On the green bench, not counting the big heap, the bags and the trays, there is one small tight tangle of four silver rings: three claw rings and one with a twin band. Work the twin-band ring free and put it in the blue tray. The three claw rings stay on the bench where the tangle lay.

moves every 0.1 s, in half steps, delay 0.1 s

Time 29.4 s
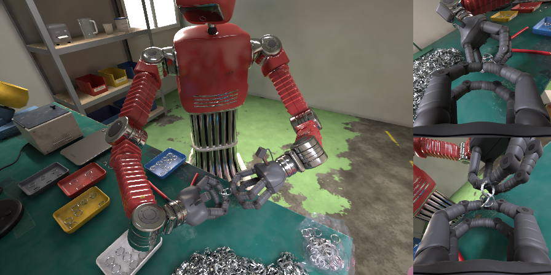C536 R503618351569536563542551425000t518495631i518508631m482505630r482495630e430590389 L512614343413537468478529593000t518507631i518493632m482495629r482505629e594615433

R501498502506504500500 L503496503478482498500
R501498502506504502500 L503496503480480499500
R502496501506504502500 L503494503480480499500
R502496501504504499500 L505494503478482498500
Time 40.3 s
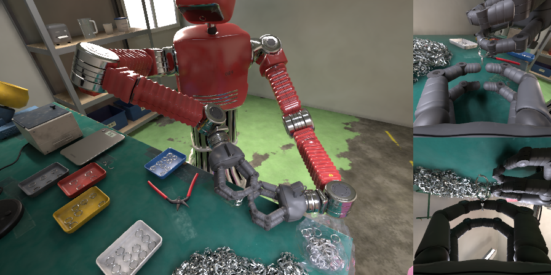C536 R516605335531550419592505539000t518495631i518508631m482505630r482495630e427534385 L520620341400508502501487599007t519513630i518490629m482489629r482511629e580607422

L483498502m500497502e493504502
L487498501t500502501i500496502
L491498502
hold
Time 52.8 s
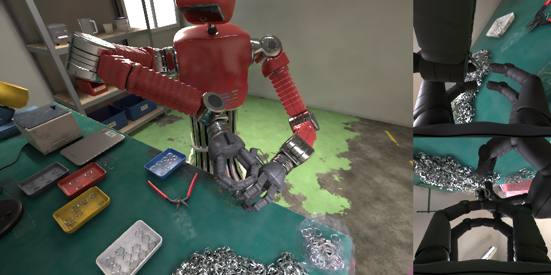C536 R516596335531550419592505539000t519496630i518505630m482505631r482495631e425528388 L515611334424523439475576559018t518518629i518484630m482485629r482515629e596620441

Lt500499501i500500501m500499501r500501501
Li500501500m500499501r500500501
Lt500498500i500502499m500501500r500498500
Lr500498499
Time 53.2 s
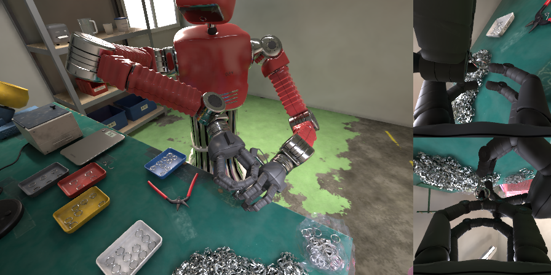C536 R516596335531550419592505539000t519496630i518505630m482505631r482495631e425528388 L515611334424523439475576559016t518517630i518485630m482485630r482515630e596620441

Lt500498499i500503499m500503499r500497499
hold
Lt500498500
Li500499500m500499501r500501501
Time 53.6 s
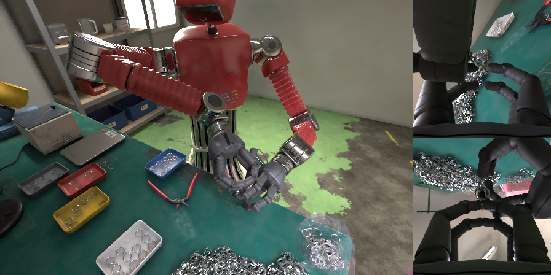C536 R516596335531550419592505539000t519496630i518505630m482505631r482495631e425528388 L515611334424523439475576559012t518515630i518487630m482488629r482512629e596620441

Lt500501501i500497501m500497502r500504502
Lt500501501m500496502
hold
hold
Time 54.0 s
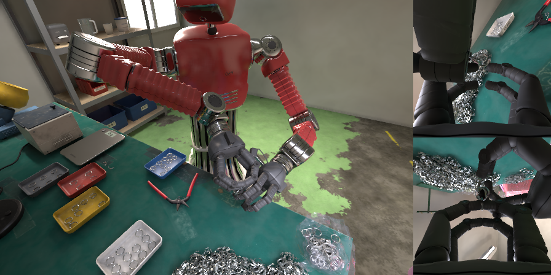C536 R516596335531550419592505539000t519496630i518505630m482505631r482495631e425528388 L515611334424523439475576559014t518515630i518486630m482486630r482514631e596620441

hold
hold
hold
L507496506
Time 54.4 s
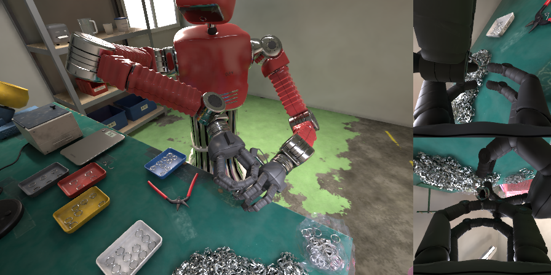C536 R516596335531550419592505539000t519496630i518505630m482505631r482495631e425528388 L515611334424523439475576559014t518515631i518485630m482484631r482515631e596620441

L514496510
L514496510503498503500
Rm500488492
Rr500513492
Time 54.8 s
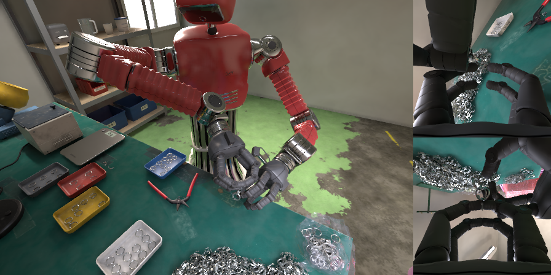C536 R516596335531550419592505539000t519496630i518506630m482505631r482495631e425528388 L517611336424523438474576560014t518515631i518485630m482484631r482515631e598621442

Rr500512492
hold
hold
hold
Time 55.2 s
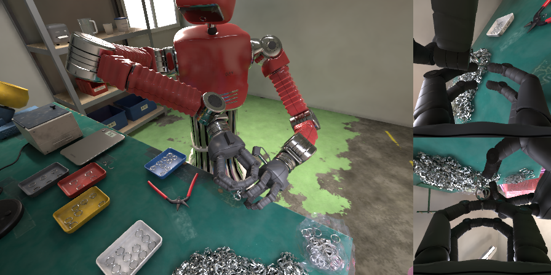C536 R516596335531550419592505539000t519496630i518505630m482505631r482495631e425528388 L517611336425523438473575560014t518515631i518485630m482484631r482515631e598621442

hold
Rr500513492 L508498508509498506500t500502500i500497501m500498500r500503500
L519498515519496513500t500504500i500496501m500497500r500504500
R499498502 L522498518523496516500i500496500
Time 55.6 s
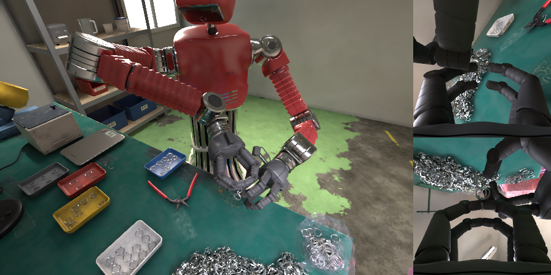C536 R516596335531550419592505539000t519496630i518505630m482505631r482495631e425528388 L518611336424523439472573562015t518516631i518485630m482484631r482516631e598621443

R499500504 L521498516522496518500t500502500
R497504505 L521498516524494519500
R494510507 L523496514523494516500
R492516508 L524494512523496516500
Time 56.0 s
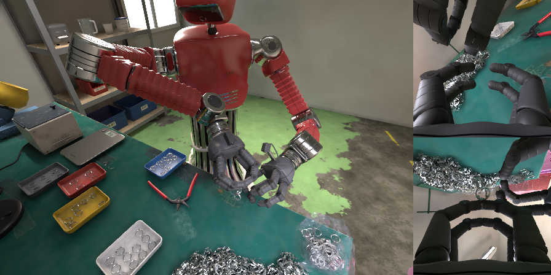C536 R516597335532550419592505539000t519496630i518505630m482505631r482495631e425528387 L523611340424524440461557572022t518519631i518481631m482482631r482519631e600622446

R489522510 L524496511523496516500
R486530513 L522496510523496516500
R483536516 L522494510523496516500
R484534514 L523494508523496516500
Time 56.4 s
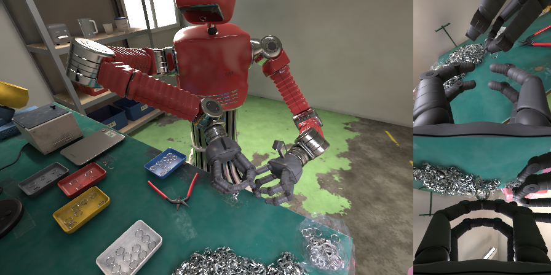C536 R514602337532550419592505539000t519496630i518505630m482505631r482495631e424532387 L528611342423524441452539579023t518519631i518481630m482481631r482519631e603622449

R484534514 L525494509522494518500
R486530515 L525494509524494519500
R488526513 L523494508525496517500
R492520508 L523492508523496516500e504502507
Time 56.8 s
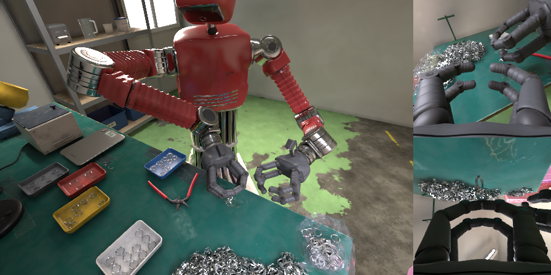C536 R511610340532550419592505539000t519496630i518505630m482505631r482495631e422537386 L533610343422524443445518582023t518519631i518481630m482481631r482519631e605622451

R494514507 L521492508521496516500
R495508505 L511494505512498509500
R497504503 L506496502503498503500
hold
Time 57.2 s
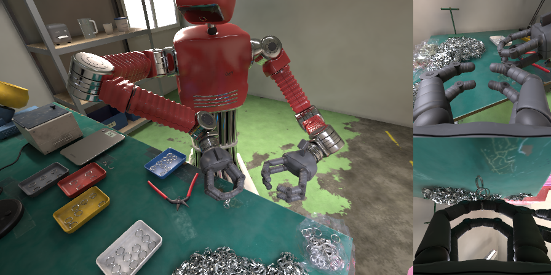C536 R509614341531550419592505539000t519496630i518505630m482505631r482495631e422540385 L537609345421524444442500582023t518519631i518481630m482481631r482519631e607622452

R499496502
hold
hold
hold
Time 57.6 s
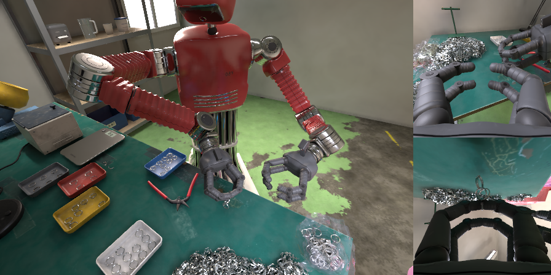C536 R509614341531550419592505539000t519496630i518505630m482505631r482495631e421540385 L537609345421524444442500581023t518519631i518481630m482481631r482519631e607622452

hold
hold
R499502502
R502506501
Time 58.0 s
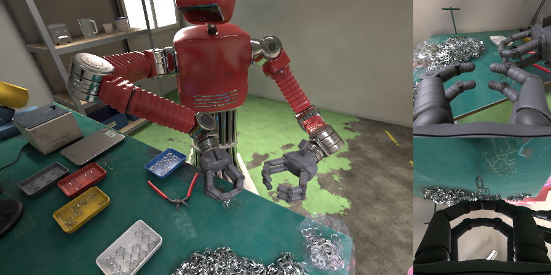C536 R509614341531550419592505539000t519496630i518505630m482505631r482495631e421540385 L537610345421524444442500581023t518519631i518481630m482481631r482519631e607622452

R502508499
R505508497
R507508496
R510504492
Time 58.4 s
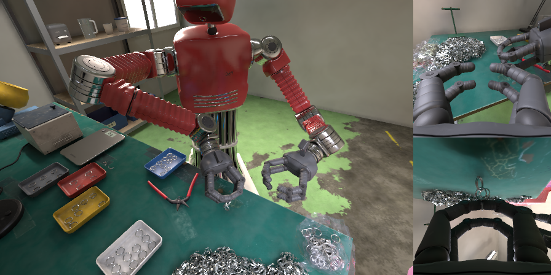C536 R509616341531550419592505539000t519496630i518505630m482505631r482495631e422542385 L537610345421524444442500581023t518519631i518481630m482481631r482519631e607622452

R513500491i500489493m500487492
R513498491i500490494m500488492
R513498489
R513496489
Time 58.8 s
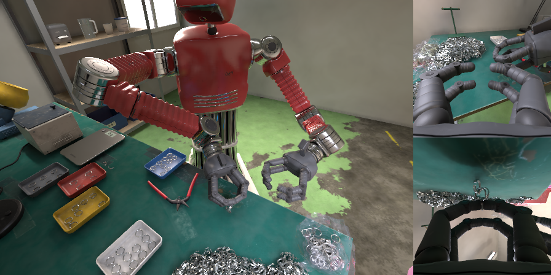C536 R512617339531550419592505539000t519496630i518505630m482505631r482495631e425542384 L537610345421524444442500581023t518519631i518481630m482481631r482519631e607622452

R513496491m500487492
R512496493
R507498496
R502498499
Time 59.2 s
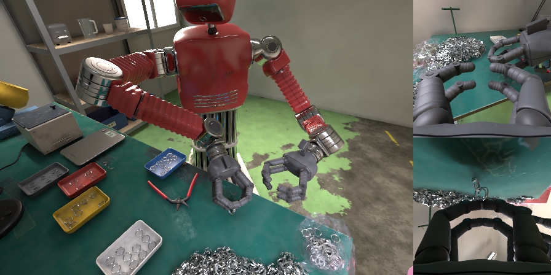C536 R515617336531550419592505539000t519496630i518505630m482505631r482495631e428543383 L537610345421524444442500581023t518519631i518481630m482481631r482519631e607622452

hold
R499496502m500488493
hold
hold
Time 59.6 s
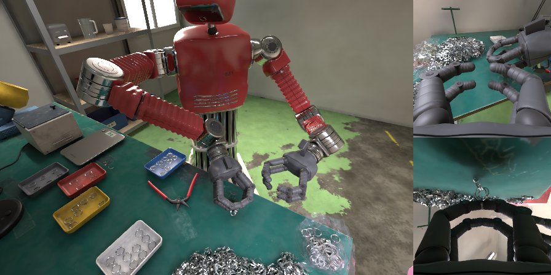C536 R515617336532550419592505539000t519496630i518505630m482505631r482495631e428543383 L537610345421524444442500581023t518519631i518481630m482481631r482519631e607622452

Rm500488492
hold
R498496499
R498498493
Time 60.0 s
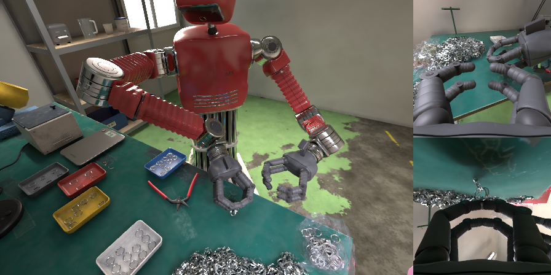C536 R515617336531550419592505539000t519496630i518505630m482505631r482495631e428543383 L537610345421524444442500581023t518519631i518481630m482481631r482519631e607622452

R495498486
R494498482
R495496480
R495496480m500487492
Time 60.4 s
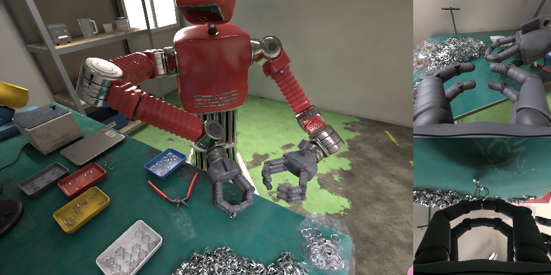C536 R514618333531550419592505539000t519496630i518505630m482505631r482495631e427543383 L537610345421524444442500581023t518519631i518481630m482481631r482519631e607622452

R494496482
R494496484
R495496488
hold
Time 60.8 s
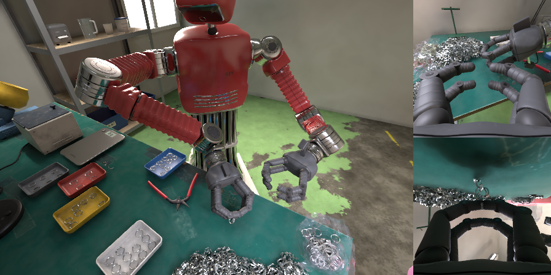C536 R513617329531550419592505539000t519496630i518505630m482505631r482495631e426543384 L537610345421524444442500581023t518519631i518481630m482481631r482519631e607622452

R500496500
hold
hold
hold
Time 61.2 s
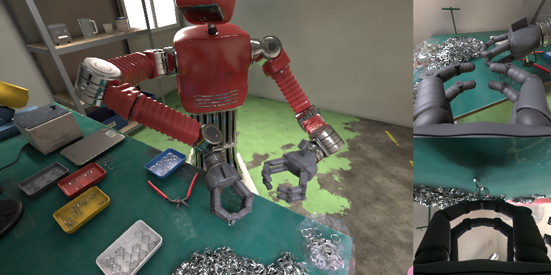C536 R513617328531550419592505539000t519496630i518505630m482505631r482495631e426543384 L537610345421524444442500581023t518519631i518481630m482481631r482519631e607622452

hold
hold
hold
hold
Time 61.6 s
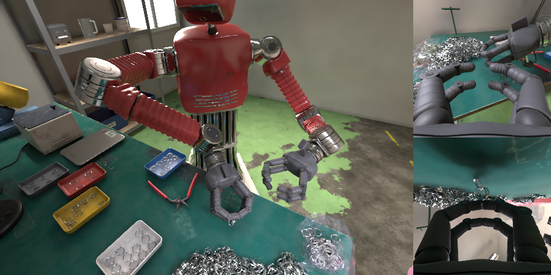C536 R513617328531550419592505539000t519496630i518505630m482505631r482495631e426543384 L537610345421524444442500581023t518519631i518481630m482481631r482519631e607622452

hold
hold
R499492502500496500500 L499496502501504498500
R499488502501494498500 L499496502501510496500
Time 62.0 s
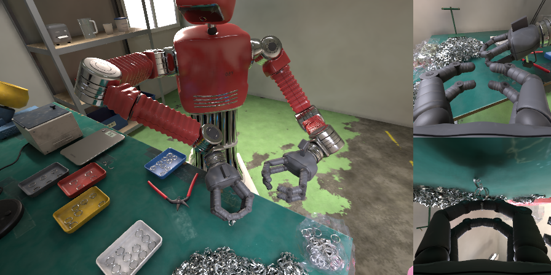C536 R513617328531550419592505539000t519496630i518505630m482505631r482495631e426543384 L537610345421524444442500581023t518519631i518481630m482481631r482519631e607622452

R499480504501492498500 L500496500501512496500
R499474510501490498500 L500496500501512496500
R496466515499486498500 L495494503501514496500
R494464523499484498500i500490493 L487494503501518496500
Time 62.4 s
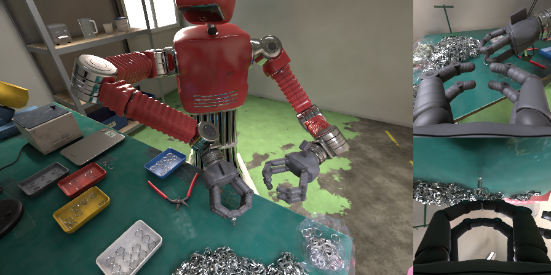C536 R513614329537550421590504544000t519496630i518505630m482505631r482495631e423540385 L537610345418527450448501586023t518519631i518481630m482481631r482519631e607620449

R491458527501482498500 L479496501502522494500
R492458529501482498500 L473494501502524492500
R492456531499480498500t500506496i500491494m500488493r500512492 L464494503503528490500
R491456533499480498500i500490494 L458494501503530490500
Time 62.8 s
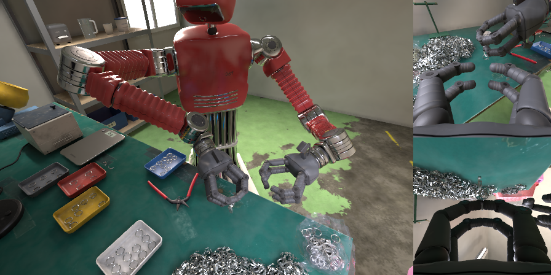C536 R512606334547549427584502555000t519496630i518505630m482505631r482495631e415535388 L533609345412531463462502593023t518519631i518481630m482481631r482519631e605616442

R491458533501480498500 L456494501503532490500
R491462533501480498500 L456494501503532490500
R492466529501482498500m500488492 L458494503503530490500
R494470523501484498500r500513492 L460494502503528490500
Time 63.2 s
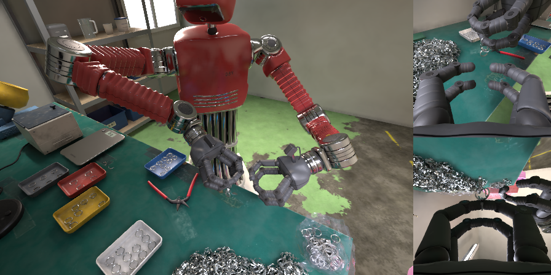C536 R511598342558548434574501567000t519496630i518505630m482505631r482495631e405530394 L524609346408537485485502599023t518519631i518481630m482481631r482519631e599609431

R495476517501486496500r500512492 L465494501503528490500
R495486511501490496500 L468494502500526492500
R498492506501494498500 L479496501500522494500
Rr500513492 L487496501502516494500
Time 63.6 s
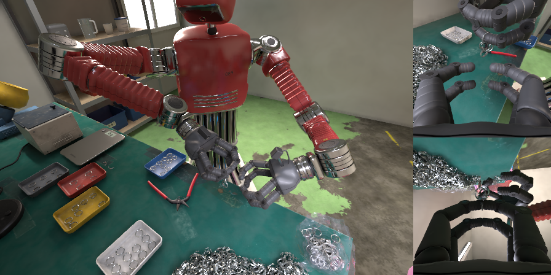C536 R510594345565547441568499574000t519496630i518505630m482505631r482495631e400529397 L516609347410543504505501600023t518519631i518481630m482481631r482519631e591601421

Rr500512492 L493496502501510496500
hold
hold
Rr500513492
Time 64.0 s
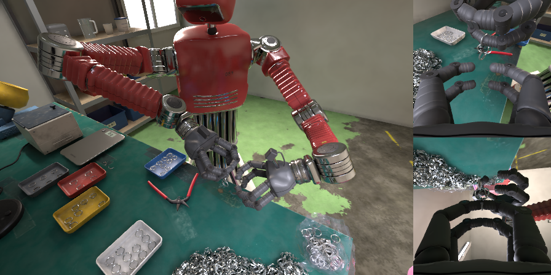C536 R510593346566547441567499574000t519496630i518505630m482505631r482495631e400528397 L514609347412545512514500599023t518519631i518481630m482481631r482519631e587598417

Ri500491494
hold
L496496501499500496500
L491496502499500489500
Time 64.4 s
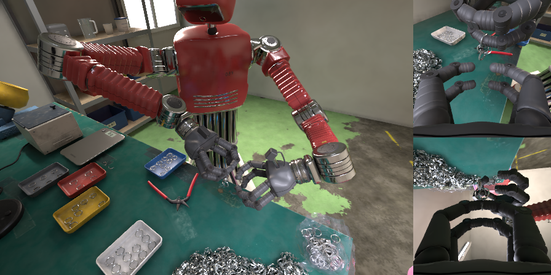C536 R510593346566547441567499574000t519496630i518505630m482505631r482495631e400528397 L514609347412545512513500599023t518519631i518481630m482481631r482519631e588598418

Rr500512492 L485496502498500485500
L482496504498500483500
L484496504498500485500
L489496503497500487500
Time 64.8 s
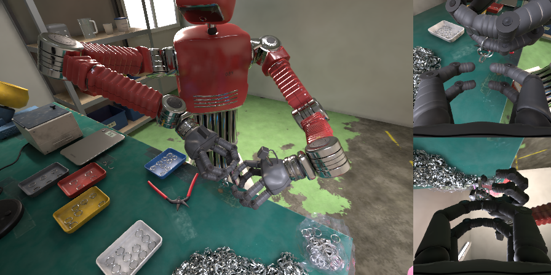C536 R510593346566547441567499574000t519496630i518505630m482505631r482495631e400528397 L512609347417554512513500599023t518519631i518481630m482481631r482519631e587595416

hold
L498496501
Rr500513492
hold
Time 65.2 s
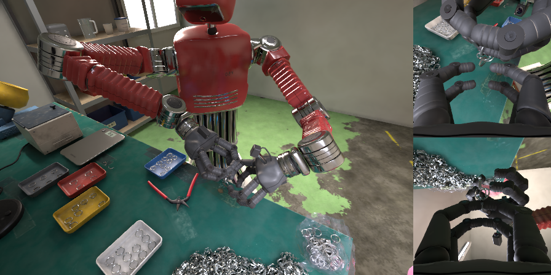C536 R510593346566547441567499574000t519496630i518505630m482505631r482495631e400528397 L511609347420559511513500599023t518519631i518481630m482481631r482519631e586594415

Lt500497500i500502500m500502500r500498500
Lt500494500i500505500m500505500r500495500
Lm500505500r500495500
Lt500496500i500505500m500505500r500495500
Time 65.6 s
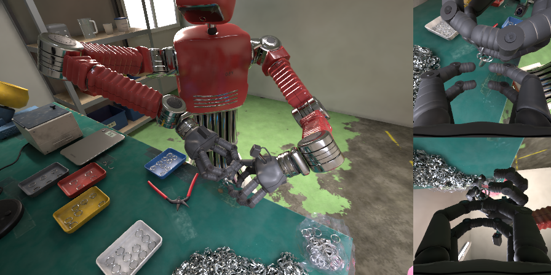C536 R510593346566547441567499574000t519496630i518505630m482505631r482495631e400528397 L510609347420559511513500599018t518516631i518482631m482483631r482517631e586594415

Lt500497500i500505500m500505500r500494500
Ri500490494 Lt500497500i500505500m500505500r500495500
Lt500497500i500505500m500505500r500494500
Lt500496500i500505500m500505500r500494500
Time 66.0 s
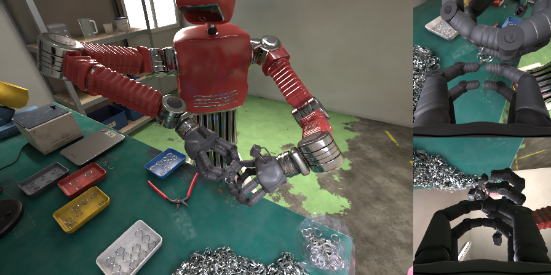C536 R510593346566547441567499574000t519496630i518505630m482505631r482495631e400528397 L510609347420559511513500599007t518512631i518488631m482489631r482511631e586594415

Lt500496500i500505500m500505500r500494500
Lt500496500i500505500
Lt500498500i500501500m500501499r500498499
Lt500498499i500504498m500505497r500494497
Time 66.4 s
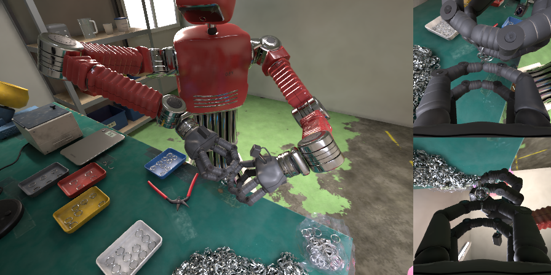C536 R510593346566547441567499574000t519496630i518505630m482505631r482495631e400528397 L510609347420559511513500599000t518507631i518493631m482493632r482506632e586594415

Lt500498498m500506497
Lr500495497
hold
hold
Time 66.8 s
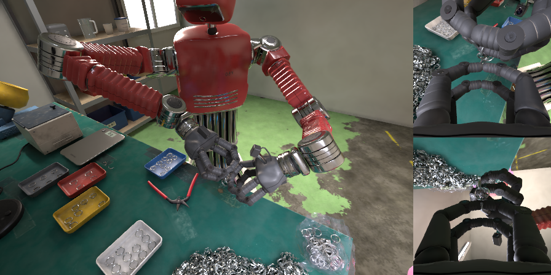C536 R510593346566547441567499574000t519496630i518505630m482505631r482495631e400528397 L510609347420559511513500599000t518507631i518494631m482493631r482505632e586594415

Lm500505497r500496497
Lm500504497
hold
hold
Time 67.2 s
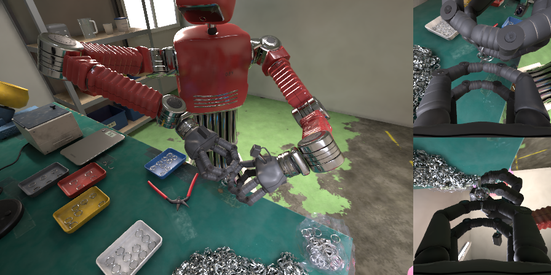C536 R510593346566547441567499574000t519496630i518505630m482505631r482495631e400528397 L510609347420559511513500599000t518507631i518494631m482494631r482506631e586594415

Lr500496498
Lr500497498
Li500503498m500503498
Lt500499499
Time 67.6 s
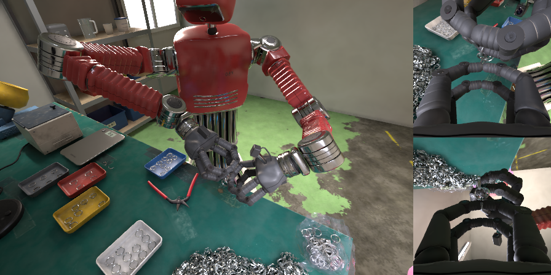C536 R510593346566547441567499574000t519496630i518505630m482505631r482495631e400528397 L510609347420559511513500599000t518507631i518494631m482494631r482506631e586594415

hold
hold
Lr500497498
hold
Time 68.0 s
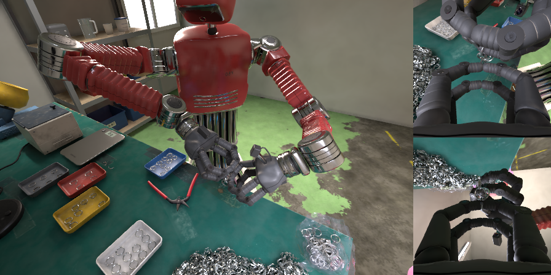C536 R510593346566547441567499574000t519496630i518505630m482505631r482495631e400528397 L510609347420559511513500599000t518507630i518494630m482493631r482506631e586594415

L502502499501500504500
L504512493501500513500
L504520493503500521500m500502498r500498498
L497522497504500526500
